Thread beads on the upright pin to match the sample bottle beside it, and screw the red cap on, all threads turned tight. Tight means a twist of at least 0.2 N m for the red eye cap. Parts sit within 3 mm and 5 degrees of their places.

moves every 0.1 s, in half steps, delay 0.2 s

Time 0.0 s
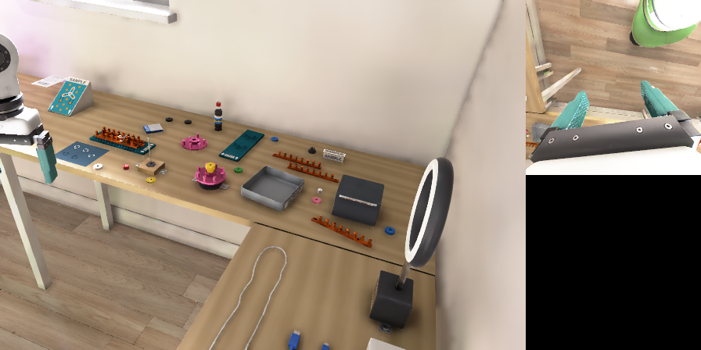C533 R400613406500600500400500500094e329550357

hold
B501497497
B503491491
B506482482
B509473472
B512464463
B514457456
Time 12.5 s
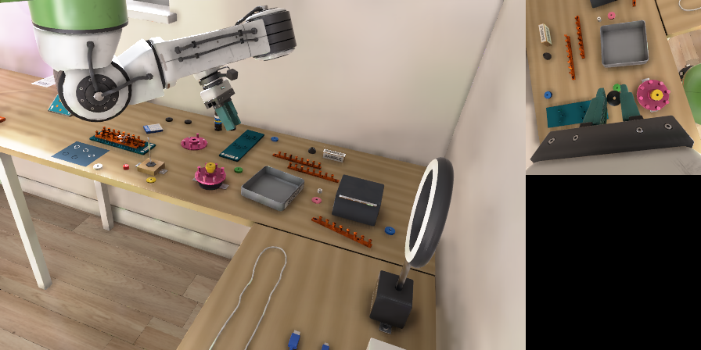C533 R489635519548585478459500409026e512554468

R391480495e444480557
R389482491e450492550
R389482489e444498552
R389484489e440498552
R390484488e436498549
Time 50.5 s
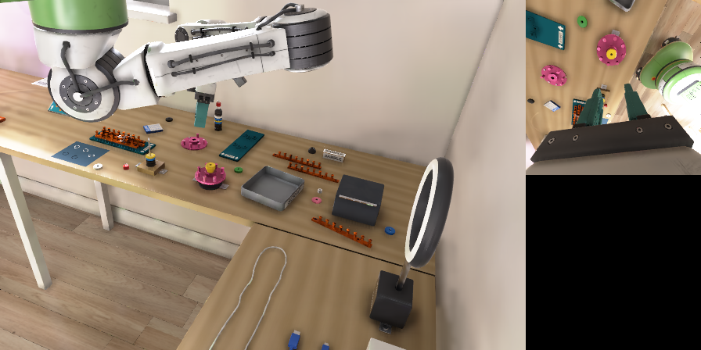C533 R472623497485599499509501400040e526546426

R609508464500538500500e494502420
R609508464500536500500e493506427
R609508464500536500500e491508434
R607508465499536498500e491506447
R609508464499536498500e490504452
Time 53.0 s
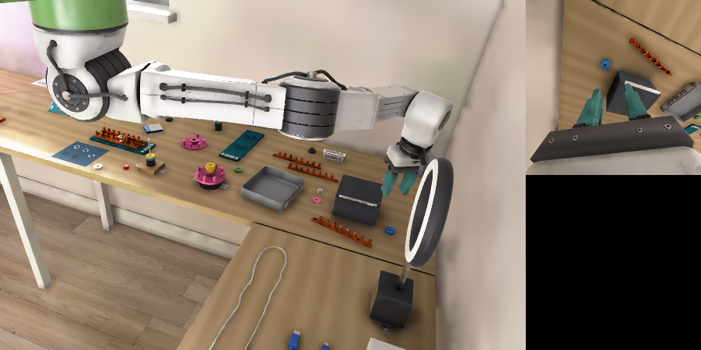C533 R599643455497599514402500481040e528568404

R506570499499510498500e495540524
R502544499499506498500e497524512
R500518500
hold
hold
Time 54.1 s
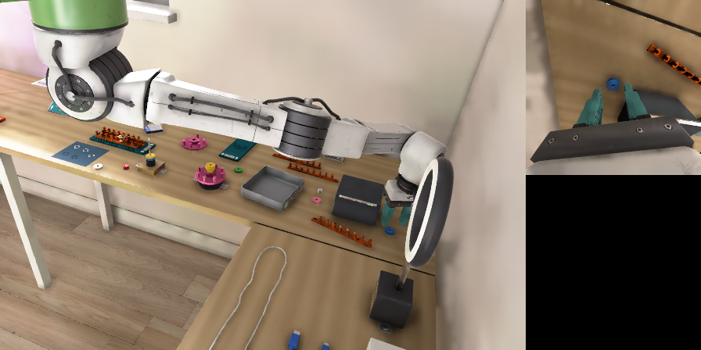C533 R603666454499599515400500491040e528582413

R500528500
R500522500
hold
hold
R499500498
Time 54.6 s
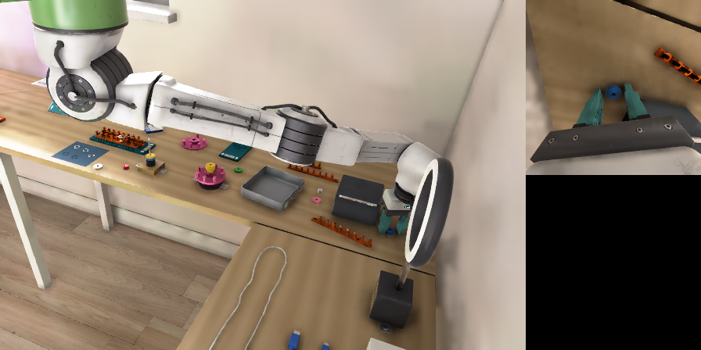C533 R603672454499599515400500491040e527587417

hold
hold
hold
R500498500500500500460
hold
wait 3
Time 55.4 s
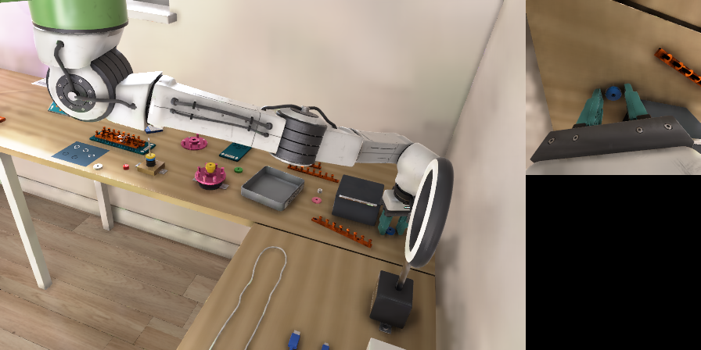C533 R603672454499599514400500491039e527587417

hold
R500498500
R500488500
R500470500
R498442501
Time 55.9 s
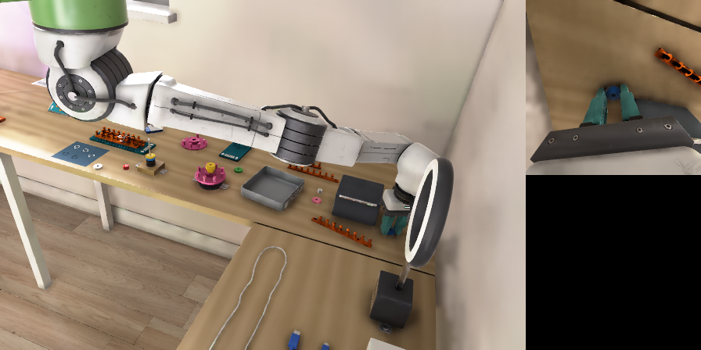C533 R603672454499599514400500491026e527587417

R498418501e504442459
R492400501e505426456
R483392505e502426454
R470396511e498430451
R462410514e491436454
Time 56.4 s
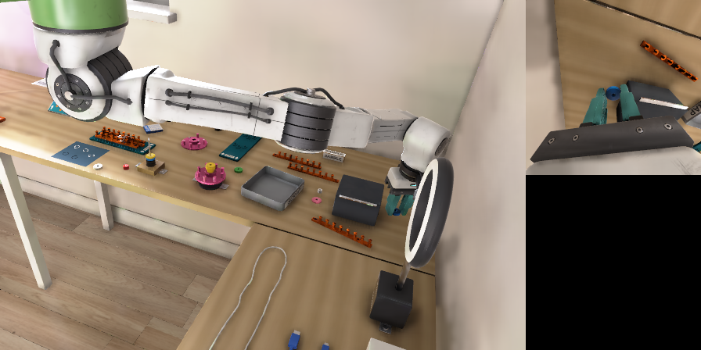C533 R602653454499599514400501491026e528575408

R462436512501498502500e491450465
R464460511501492502500e494466476
R464472513501482502500
R456478514500472500500
R444482517500466500500
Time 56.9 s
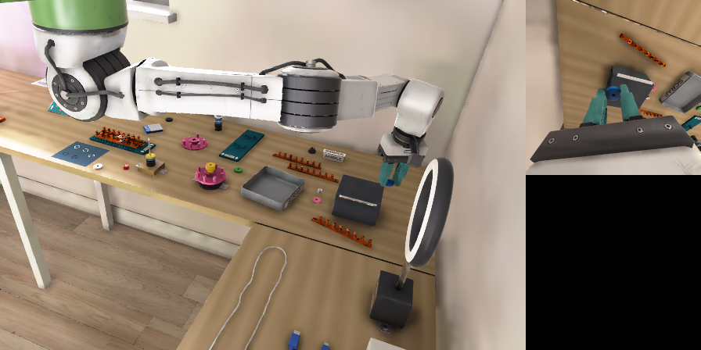C533 R592635457498599515401500487026e527560398

R430486524500462500500e492480475
R413494531501460502500e490478476
R401498534501460502500
R397500533501462502500
R396500536500462500500e494488487
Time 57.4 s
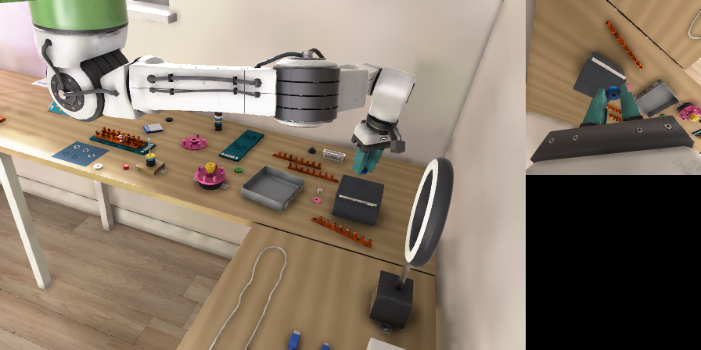C533 R574632464494599513410500456026e525555392

R396502536500462500500e496484495
R397502533501462502500e500488504
R397502533501460502500
R396500536500460500500
R396502536500462500500e506496524
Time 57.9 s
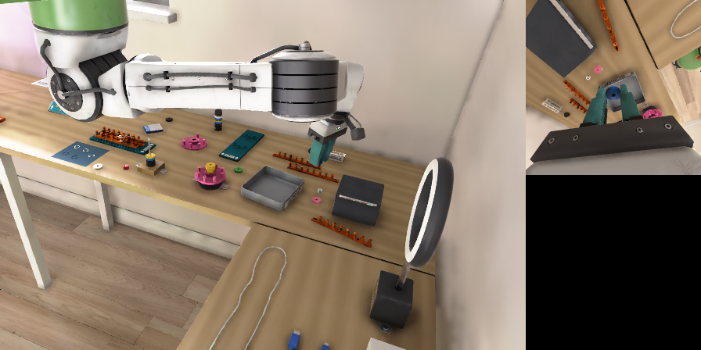C533 R547632473489599510431500428026e523552389

R397502533501462502500e507496525
R397502533499462503500e509498531
R396502536500462500500e510500539
R394502537500462500500e511500550
R393500535501464502500e510502554
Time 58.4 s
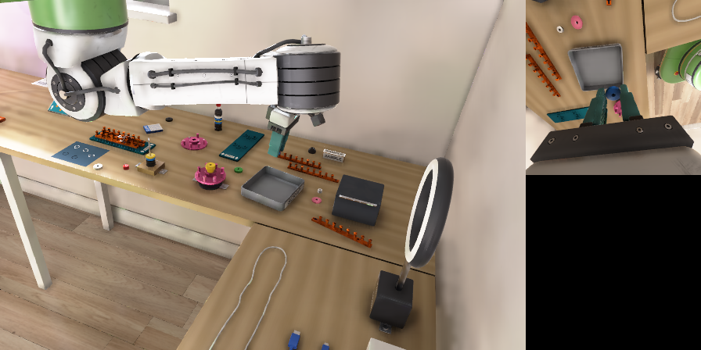C533 R520633482486599506461500408026e525551394

R393500535501466502500e510502563
R393502535500466500500e508504575
R393502535500466500500e506506580
R394502537500466500500e503508588
R394502537501466502500e497508595
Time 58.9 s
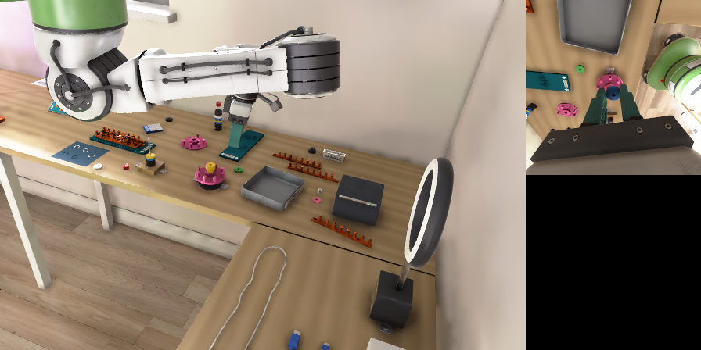C533 R491633491486599501493500400026e527551410

R393502535501466502500
R393502535500466500500
R394500537500466500500
R394500537500466500500e468510614
R393502535500468500500e459506613
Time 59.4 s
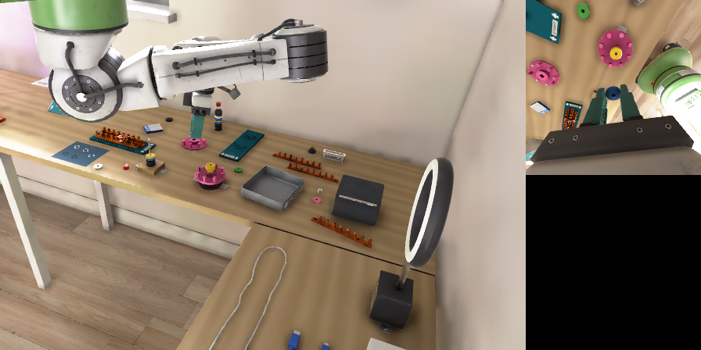C533 R463634501486599496524500403026e526554436

R398502535500468500500e452510610
R403502533501470502500e449510598
R422500527501474502500
R443500520501482502500
R466500512500488500500
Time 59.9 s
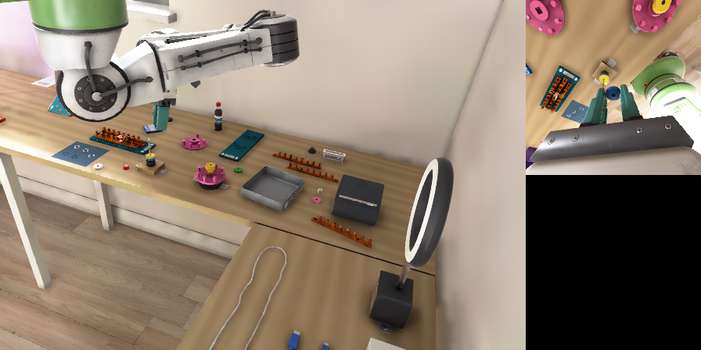C533 R437635510487599492551500414026e515556465

R481504506500492500500
R490512502
R494518501
R496514502
hold
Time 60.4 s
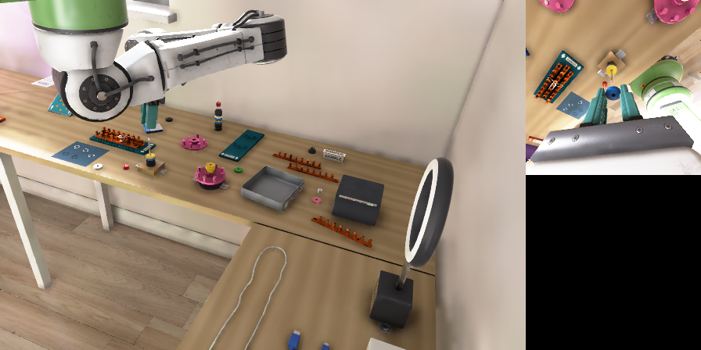C533 R430636512488599491558500418026e509558474

R500500500
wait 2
R500510500
R500522500
R500528500
R500528500
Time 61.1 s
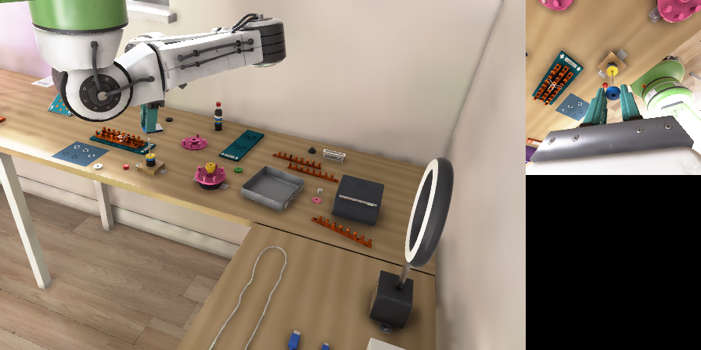C533 R429639512488599491558500418026e509560474

R500524500e499512503
R499520498e499504503
R499526498
R500536500
R500550500
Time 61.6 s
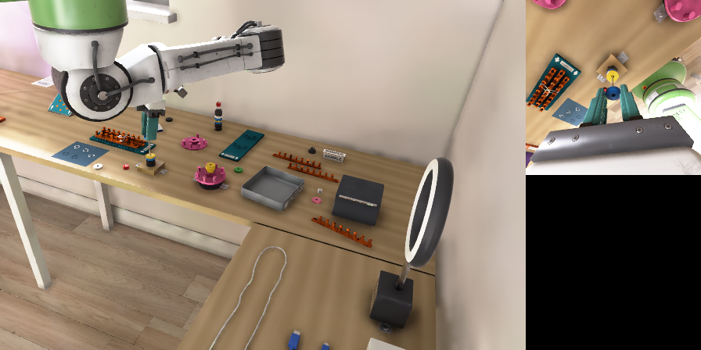C533 R429646512488599491558500418026e508564475

R500558500
R500550500
R500534500
R500516500
hold
